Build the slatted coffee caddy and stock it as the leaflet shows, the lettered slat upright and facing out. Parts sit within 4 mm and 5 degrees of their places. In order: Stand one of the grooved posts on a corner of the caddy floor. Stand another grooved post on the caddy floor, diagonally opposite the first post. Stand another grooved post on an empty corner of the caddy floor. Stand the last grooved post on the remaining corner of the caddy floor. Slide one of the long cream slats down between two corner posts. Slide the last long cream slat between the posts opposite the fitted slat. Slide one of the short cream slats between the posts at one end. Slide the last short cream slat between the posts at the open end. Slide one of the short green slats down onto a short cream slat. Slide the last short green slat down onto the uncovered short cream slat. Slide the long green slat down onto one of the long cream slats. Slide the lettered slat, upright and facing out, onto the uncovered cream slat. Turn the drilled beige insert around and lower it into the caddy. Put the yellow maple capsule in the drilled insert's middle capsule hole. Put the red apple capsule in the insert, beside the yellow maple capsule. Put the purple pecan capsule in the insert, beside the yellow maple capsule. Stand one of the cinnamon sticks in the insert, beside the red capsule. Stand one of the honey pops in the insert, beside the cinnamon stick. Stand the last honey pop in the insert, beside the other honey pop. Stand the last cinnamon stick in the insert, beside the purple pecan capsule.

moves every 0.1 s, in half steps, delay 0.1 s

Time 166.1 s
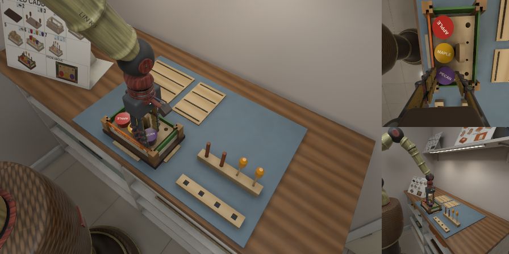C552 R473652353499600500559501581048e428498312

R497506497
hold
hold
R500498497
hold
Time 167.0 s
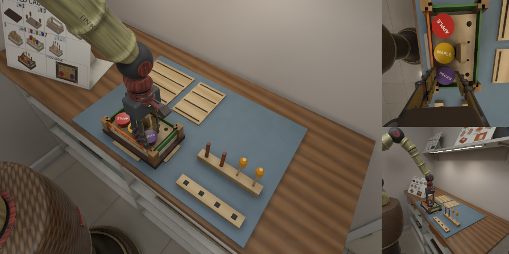C552 R473654353500600500559500581050e428498312

hold
R500496497
hold
R500490497
R500480497
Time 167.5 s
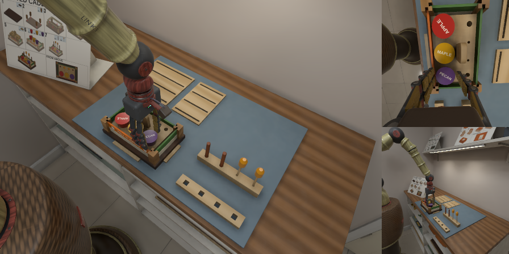C552 R473654353500600500559501581059e428499313

R500458497
R500442497500500500497
R512442495
R526456490500500500491
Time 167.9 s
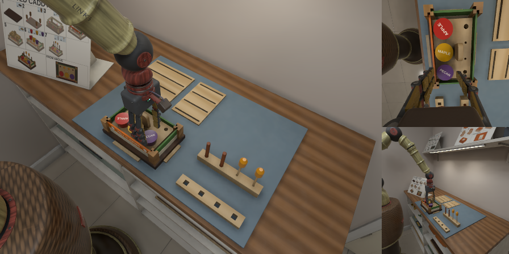C552 R473646353500600500559500581059e425495309

R553474488
R579492483500500500482
R600498478
R611498474500500500481
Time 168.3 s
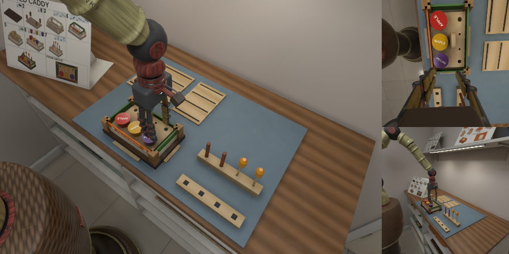C552 R484641351500600500559500581053e428494307

R612496473
R608496474499500499492
R591496478
R568498483
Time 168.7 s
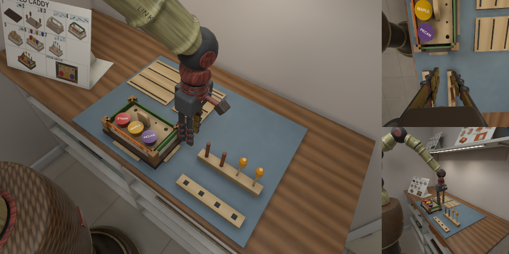C552 R508641346498600500559501581031e442500307

R539496490
R517496495
R504496499
hold
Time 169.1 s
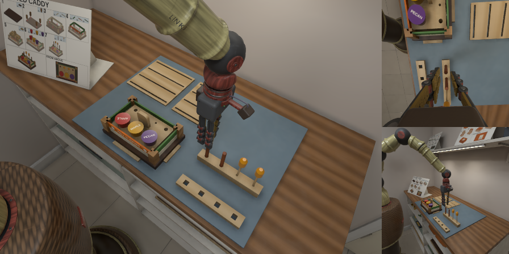C552 R518641344499600500559501581028e447503307

hold
R500506497
R500516497501500499500
R499532496
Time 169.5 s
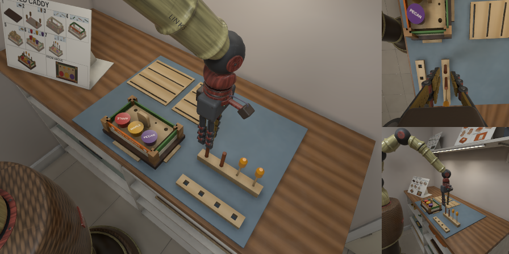C552 R519642344499600500559501581028e448503307

R497540497
R497536497
R499522499500500500472
R499508499
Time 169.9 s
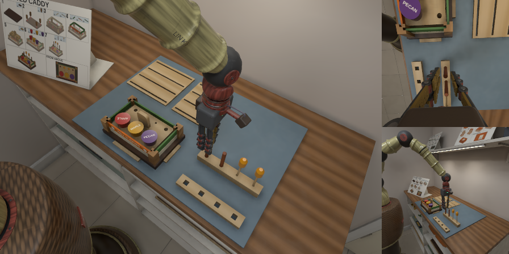C552 R519650344500600500559500581028e451507309

hold
hold
hold
hold
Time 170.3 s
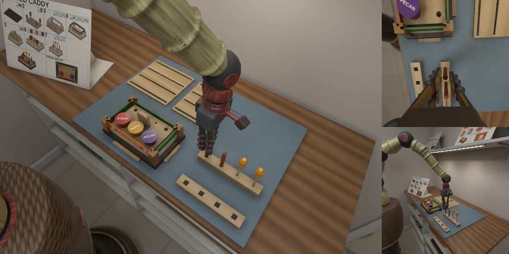C552 R519651344500600500559500581016e452508309

hold
hold
hold
hold
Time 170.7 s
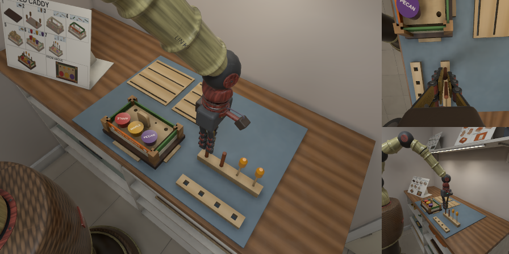C552 R519651344500600500559500581009e452508309

hold
R499490496
R499478496
R499452499
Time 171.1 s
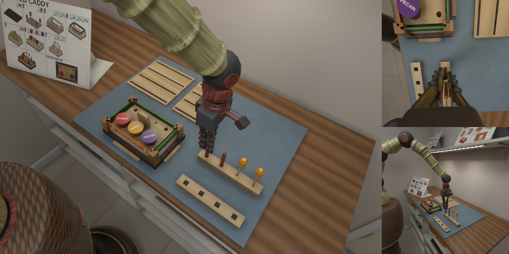C552 R519651344500600500559500581009e451507309

R497428500
R493416501
R486422505
R466446519
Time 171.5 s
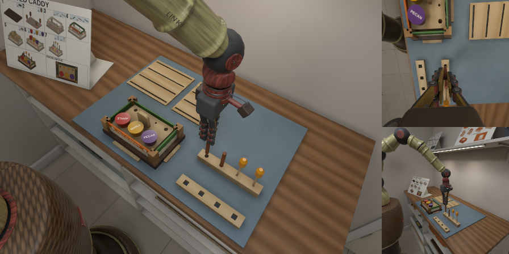C552 R518638344500600500559500581009e445501306

R444472536
R419490553
R401494564
R392496569
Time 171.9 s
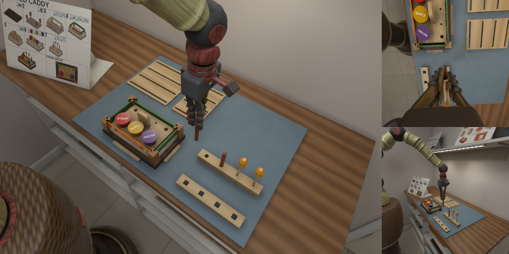C552 R507630352500600500559500581009e436496307

R390496569
R391496567
R392498569
R394498567
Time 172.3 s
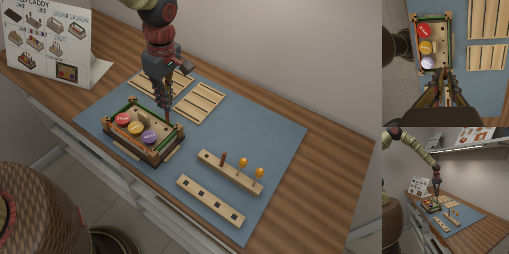C552 R484630368501600499559500581009e425493311

R398500566
R413510556
R431522543
R459524526
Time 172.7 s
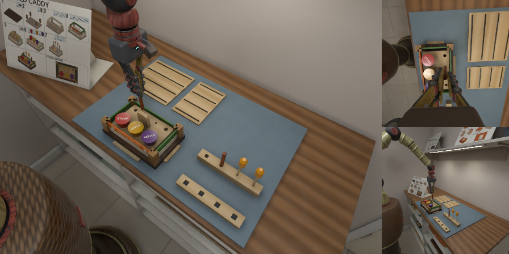C552 R462631382501600499559500581009e417493317

R481516512
R493508501
R497502497
hold
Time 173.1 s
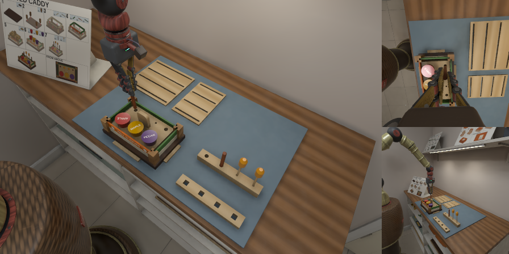C552 R457636386500600499559501581009e416494320

hold
R499506499
R501514499
R500512497
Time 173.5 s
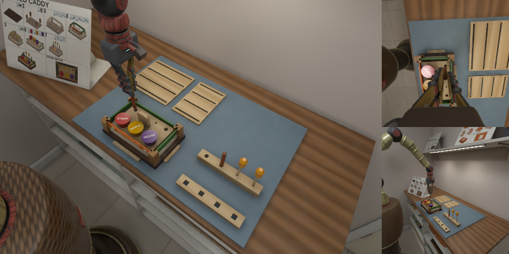C552 R456636386500600500559500581009e416495320

R500508497
R499508496
R497508497
R499504499
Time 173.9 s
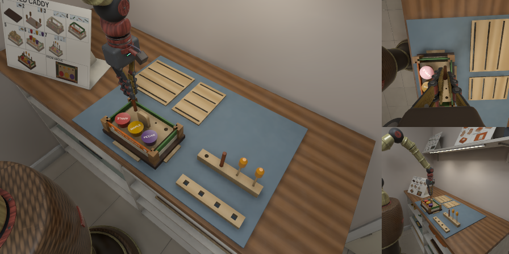C552 R457640386500600500559501581009e417496322

hold
hold
hold
R499504496
R499510496
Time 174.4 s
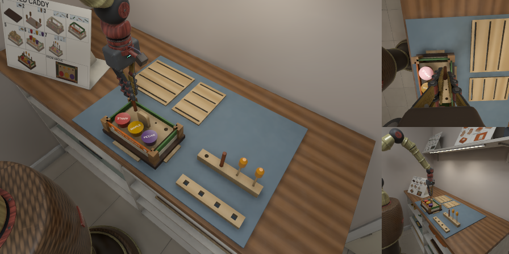C552 R457641386500600500559500581009e418497323

R500514497
R500514497
R500512497
R499506499
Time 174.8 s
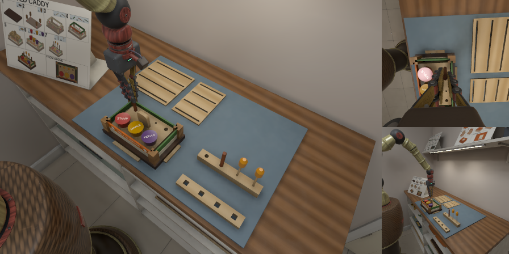C552 R457644386500600500559501581009e419498324

R497500497
hold
hold
hold
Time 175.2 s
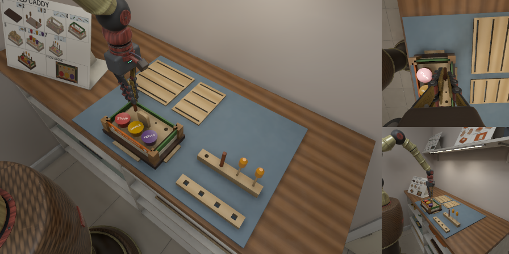C552 R457645386500600500559500581009e419498325

R500498497500500500515
hold
hold
hold
hold
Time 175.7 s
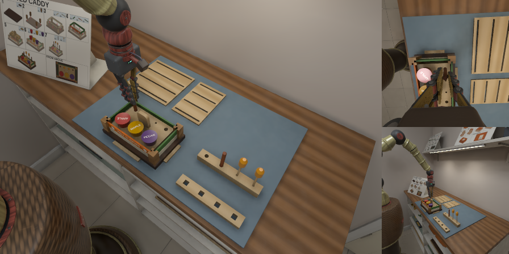C552 R457645386500600500559500581017e419499325

hold
hold
R499488496
R499478496
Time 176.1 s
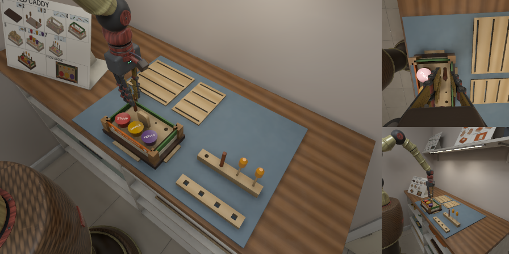C552 R457645386500600500559500581024e419499325

R500458497
R502444496
R512448489
R524466479499500501503
